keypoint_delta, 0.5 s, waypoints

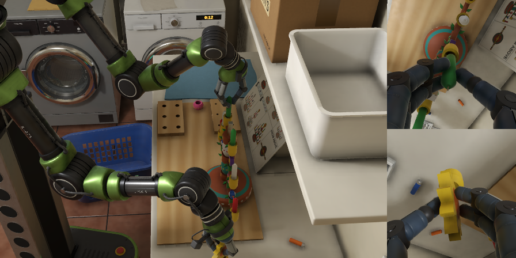R 72 1061 722, 11 99 11, -71 0 71, 11, tips 0 -15 146, 12 12 146, -12 14 146. L 112 889 1150, -3 100 0, 92 3 40, 5, tips 0 12 145, 12 -10 147, -12 -11 146. Base. Camera 1233, 0 66 75, 100 0 0

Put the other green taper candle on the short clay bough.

R500499500492501508507501492t500520492i500483492m500481490 L499504500495501499505501503t500491497i500508497m500506498 B500500500
